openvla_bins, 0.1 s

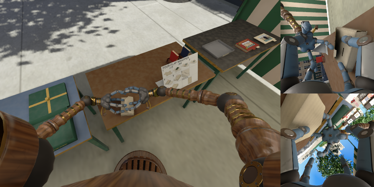R -104 41 928, -96 21 18, -26 -51 -82, 158, tips 0 -88 180, 90 0 179, 0 90 179, -90 0 179. L -140 74 966, 96 6 28, -12 98 18, 131, tips 0 75 179, 76 0 179, 0 -75 179, -76 0 179. Base. Camera 948, 0 -55 -84

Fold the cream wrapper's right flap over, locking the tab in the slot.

127 129 129 128 128 128 208 128 128 128 128 128 128 128 128 128 128 128 128 128 128 128 128 128 128 182 128 128 128 128 128 128 128 128 128 128 128 128 128 128 128
